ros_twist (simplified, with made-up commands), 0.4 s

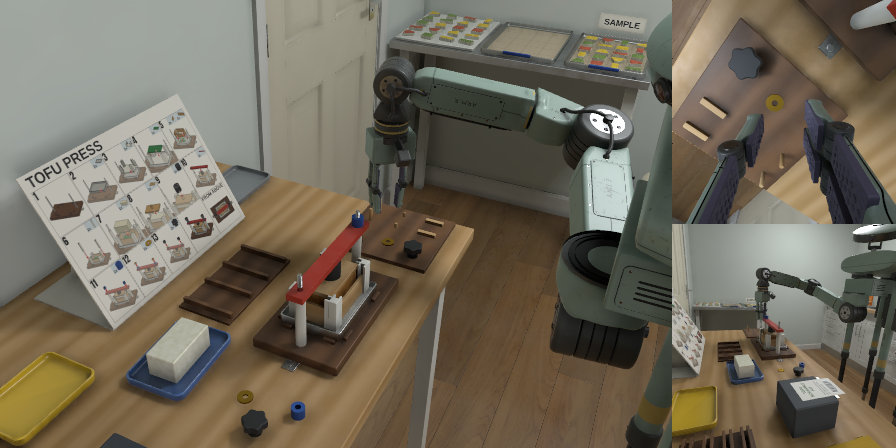R 655 -282 125, 0 0 -100, 76 65 0, 35. Base. Camera 234 796 802, 37 -76 -54, -89 -45 1

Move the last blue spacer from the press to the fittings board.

twist: {linear: {x: 0.006, y: 0.154, z: 0.143}, angular: {x: 0.00, y: 0.02, z: -0.24}}
gripper: {position: 0.035}
cmd_vel: {linear: {x: 0.000, y: 0.000}, angular: {z: 0.000}}
